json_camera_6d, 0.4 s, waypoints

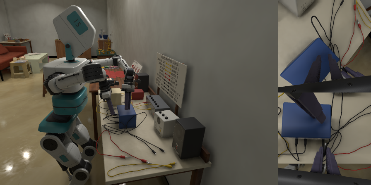R -184 137 1190, 21 90 37, 12 36 -93, 10. L -84 112 1233, -4 100 -1, -34 -3 -94, 23. Base. Camera 696, 4 -93 -36
{"right": {"position": [-0.184, 0.137, 1.190], "rotation": [0.970, -0.241, 0.032, 0.119, 0.355, -0.927], "gripper": 0.010}, "left": {"position": [-0.084, 0.112, 1.233], "rotation": [0.938, 0.036, -0.344, -0.344, -0.028, -0.939], "gripper": 0.023}, "base": [0.000, 0.000, 0.000]}

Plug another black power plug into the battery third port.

{"right": {"position": [-0.198, 0.193, 1.250], "rotation": [0.948, -0.288, 0.132, 0.236, 0.360, -0.903], "gripper": 0.000}, "left": {"position": [-0.084, 0.111, 1.233], "rotation": [0.938, 0.036, -0.344, -0.344, -0.028, -0.939], "gripper": 0.023}, "base": [0.000, 0.000, 0.000]}
